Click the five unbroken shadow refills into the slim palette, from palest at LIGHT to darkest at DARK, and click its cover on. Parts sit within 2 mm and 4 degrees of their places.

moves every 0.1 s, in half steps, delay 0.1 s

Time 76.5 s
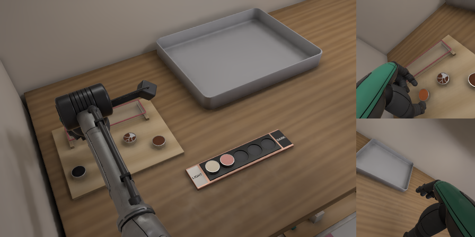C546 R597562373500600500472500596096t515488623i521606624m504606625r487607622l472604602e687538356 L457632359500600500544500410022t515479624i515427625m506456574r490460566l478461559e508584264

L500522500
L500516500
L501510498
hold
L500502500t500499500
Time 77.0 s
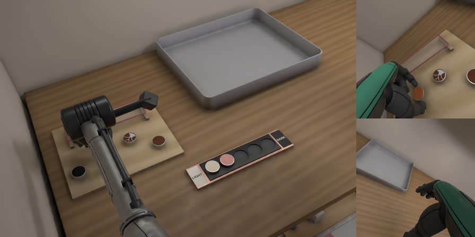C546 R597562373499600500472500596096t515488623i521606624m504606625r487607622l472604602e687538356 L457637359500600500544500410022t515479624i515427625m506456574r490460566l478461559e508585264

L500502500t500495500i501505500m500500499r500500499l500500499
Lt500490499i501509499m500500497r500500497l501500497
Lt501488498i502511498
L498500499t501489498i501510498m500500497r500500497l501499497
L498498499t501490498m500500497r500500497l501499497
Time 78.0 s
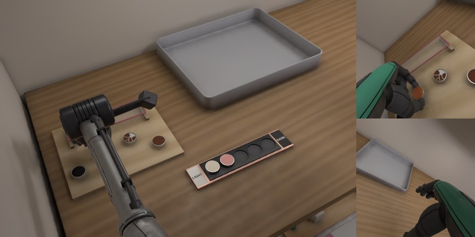C546 R597562373500600500472500596096t515488623i521606624m504606625r487607622l472604602e687538356 L456634359500600500544500410012t515472624i516433625m506456566r490460559l479460553e508585263

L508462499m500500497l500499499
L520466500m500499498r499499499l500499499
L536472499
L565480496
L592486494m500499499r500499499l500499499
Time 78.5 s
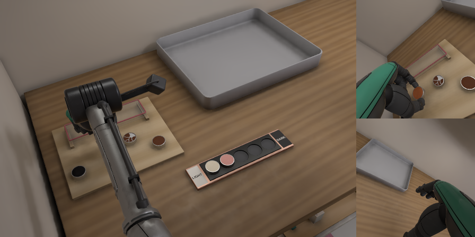C546 R597562373500600500472500596096t515488623i521606624m504606625r487607622l472604602e686538356 L464627358500600501544501410013t515472624i515433625m506455563r490459557l478459552e508587259

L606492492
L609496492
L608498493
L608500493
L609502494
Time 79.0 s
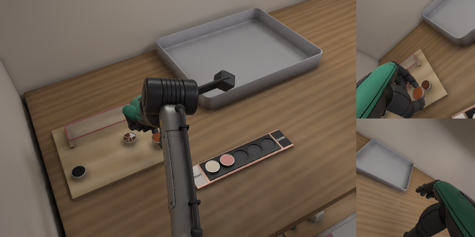C546 R597562373500600500472500596096t515488623i521606624m504606625r487607622l472604602e686538356 L492626357499600501544501410013t515472624i515433625m506455562r490458556l478458551e510596252

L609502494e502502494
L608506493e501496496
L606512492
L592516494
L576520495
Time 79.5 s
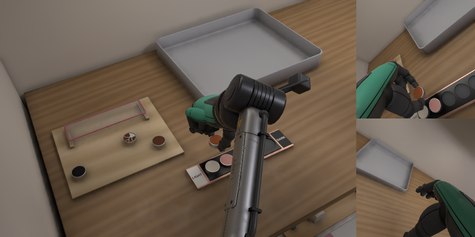C546 R597562373500600500472500596096t515488623i521606624m504606625r487607622l472604602e686538356 L519628355499600501544501410013t515472624i515433625m506455562r490458556l478458551e511596251

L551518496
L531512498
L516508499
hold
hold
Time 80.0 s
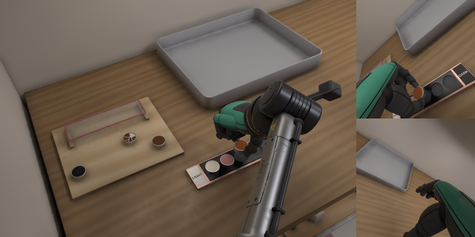C546 R597562373500600500472500596096t515488623i521606624m504606625r487607622l472604602e686538356 L527631354500600500544500410013t515472624i515433625m506455562r490458556l478458551e510595252

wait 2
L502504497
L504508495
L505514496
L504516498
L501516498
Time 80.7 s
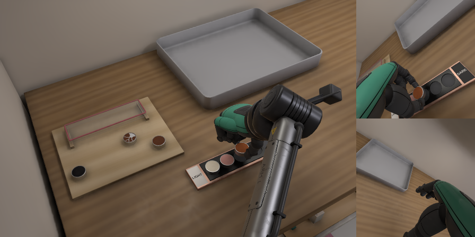C546 R597562373500600500472500596096t515488623i521606624m504606625r487607622l472604602e687538356 L528633354500600500544500410013t515472624i515433625m506455562r490458556l478458551e511596251

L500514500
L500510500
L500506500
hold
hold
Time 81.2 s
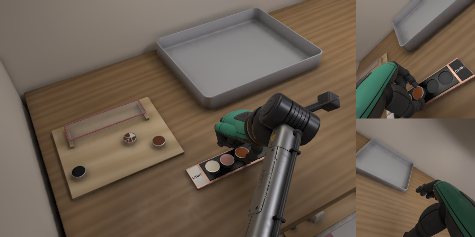C546 R597562373500600500472500596096t515488623i521606624m504606625r487607622l472604602e687538356 L528636354500600500544500410013t515472624i515433625m506455562r490458556l478458551e511597251

Lt500493498i501508498r500499500
L500498500t500498500i500503500
Lt500501500i500499500r500501500
Lt500501500i500499500r500501500
L500496500t500502500i500498500
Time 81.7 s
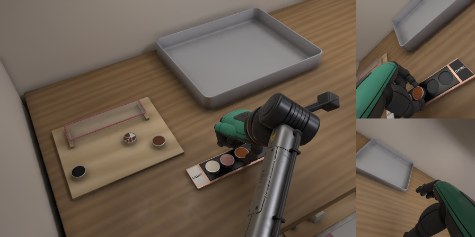C546 R597562373500600500472500596096t515488623i521606624m504606625r487607622l472604602e687538356 L528636354500600500544500410016t515474624i515432625m506455562r490458556l478458551e511596251

L500494500t500502500i500498500
L500488500t500503500i500497500
L499482502t500503500i500498500m500501504r500501502l500501501
L493482512t500503500m500501506r500501506l501502505
L486486522i500499500r500501505l500502504
